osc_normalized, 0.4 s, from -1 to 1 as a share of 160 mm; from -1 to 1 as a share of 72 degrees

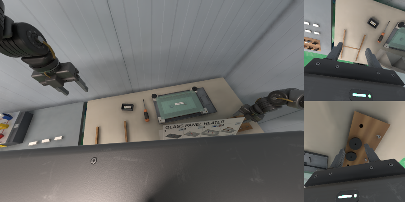R 327 -648 909, -1 1 -100, -79 -62 0, 60. L 389 303 1249, 0 0 -100, 16 -99 0, 70. Base. Camera 116 -5 1601, 49 -3 -87, -6 -100 0

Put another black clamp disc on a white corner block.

[-0.008, -0.022, -0.091, 0.000, 0.000, 0.000, -0.09, 0.000, 0.000, 0.000, 0.000, 0.000, 0.000, -0.27, 0.000, 0.000, 0.000]
